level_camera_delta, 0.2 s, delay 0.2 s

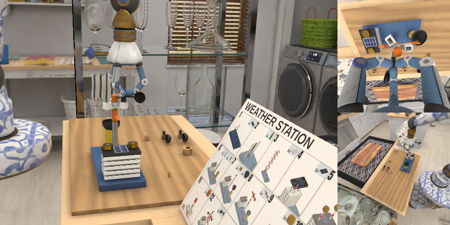R -114 234 997, -1 100 2, 34 -1 94, 8, tips 0 -12 130, 11 6 131, -10 5 130. Base. Camera 1336, 1 27 96, 100 -3 0

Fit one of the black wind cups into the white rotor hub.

R500510499500503500492t500503499i493497495m507497496 B500500500
